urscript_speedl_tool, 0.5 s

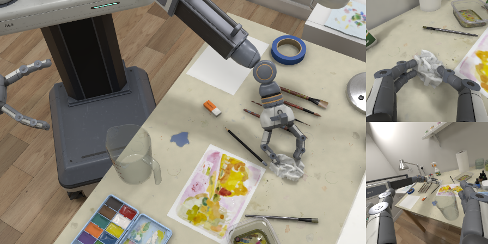R -356 814 636, 99 9 4, 0 37 -93, 126, tips 0 -75 146, 12 74 147, -12 74 147. L 241 1114 628, 24 63 -74, -97 12 -21, 41, tips 0 30 145, 12 -28 146, -12 -28 146. Camera 1147, -4 83 56, 100 4 0

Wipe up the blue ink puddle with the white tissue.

speedl(in_tool([0.000, 0.000, 0.000, 0.00, 0.00, 0.00]), a=5) # right
rq_move(0) # right
set_thumb([0.000, 0.000, 0.000]) # right
set_index([0.000, 0.000, 0.000]) # right
set_middle([0.000, 0.000, 0.000]) # right
speedl(in_tool([-0.019, 0.002, 0.016, 0.00, 0.00, 0.00]), a=5) # left
rq_move(172) # left
set_thumb([0.000, 0.000, 0.000]) # left
set_index([0.000, 0.000, 0.000]) # left
set_middle([0.000, 0.000, 0.000]) # left
